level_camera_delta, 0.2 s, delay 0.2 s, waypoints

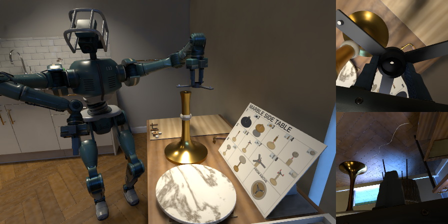R -422 437 702, 12 82 -57, 98 0 20, 0. L 145 199 969, 0 100 0, 82 0 57, 44. Base. Camera 559, -1 35 94, 100 4 0

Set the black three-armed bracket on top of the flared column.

R500499500500500500500 L455471428499502500490 B500500500
